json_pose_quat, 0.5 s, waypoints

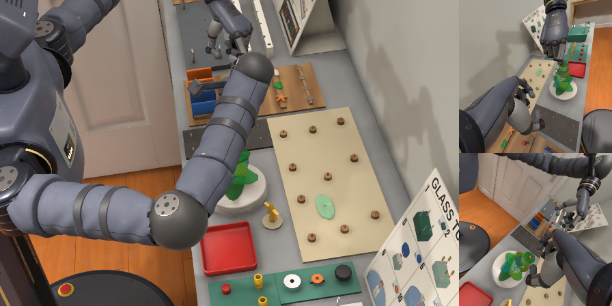R 459 -5 1038, -6 -2 -100, -21 98 0, 22, tips 16 21 107, 17 72 108, 6 43 74, -10 40 66, -22 39 60. L 460 180 1047, -24 -25 -94, -74 67 1, 16, tips 17 -26 107, 18 -68 108, 7 -44 74, -9 -41 66, -21 -39 60. Camera 459 -1107 2012, -1 72 -69, 99 -7 -8
{"right": {"position": [0.459, -0.005, 1.038], "rotation": [0.033, 0.104, -0.994, 0.005], "gripper": 0.022, "thumb": [0.016, 0.021, 0.107], "index": [0.017, 0.072, 0.108], "middle": [0.006, 0.043, 0.074], "ring": [-0.010, 0.040, 0.066], "little": [-0.022, 0.039, 0.060]}, "left": {"position": [0.460, 0.180, 1.047], "rotation": [0.163, 0.401, -0.899, 0.066], "gripper": 0.016, "thumb": [0.017, -0.026, 0.107], "index": [0.018, -0.068, 0.108], "middle": [0.007, -0.044, 0.074], "ring": [-0.009, -0.041, 0.066], "little": [-0.021, -0.039, 0.060]}}

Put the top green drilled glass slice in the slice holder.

{"right": {"position": [0.456, -0.001, 1.004], "rotation": [0.033, 0.111, -0.993, 0.005], "index": [0.016, 0.073, 0.108], "middle": [0.006, 0.043, 0.075], "little": [-0.021, 0.039, 0.060]}, "left": {"thumb": [0.017, -0.025, 0.107], "index": [0.017, -0.068, 0.108]}}
